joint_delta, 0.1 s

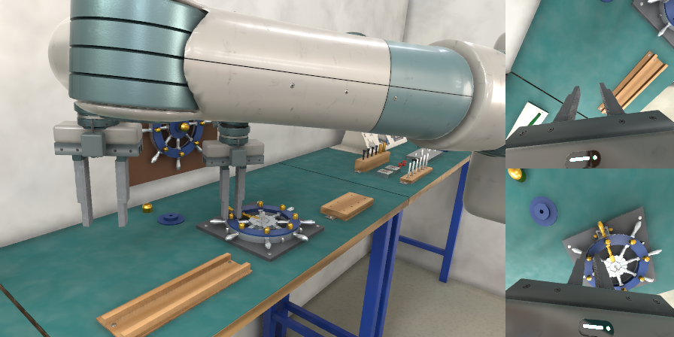R joints 98 -15 -110 69 -75 72 -72, 562 220 824, 0 0 -100, -47 -88 0, 20. L joints 107 68 -110 95 96 -85 -17, 575 514 892, 0 0 -100, -67 -74 0, 48. Torso joints 620. Base. Camera -37 809 1186, 65 -71 -29, -73 -68 4

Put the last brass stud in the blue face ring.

R502500501500501502500507 B500500500
